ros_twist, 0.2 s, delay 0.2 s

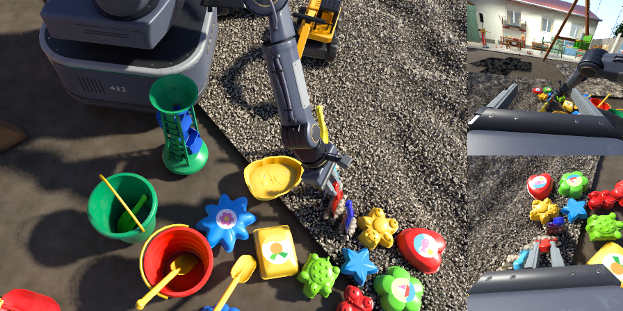R 639 -450 138, 55 -16 -82, -36 -93 -6, 19. L 425 23 495, 63 -78 -7, -77 -63 6, 110. Camera 407 -880 1060, -4 46 -88, 99 13 2

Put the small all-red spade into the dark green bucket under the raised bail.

right_twist: {linear: {x: -0.031, y: 0.004, z: 0.093}, angular: {x: 0.00, y: 0.00, z: 0.00}}
right_gripper: {position: 0.000}
left_twist: {linear: {x: 0.003, y: -0.001, z: -0.002}, angular: {x: 0.00, y: 0.00, z: 0.00}}
left_gripper: {position: 0.110}
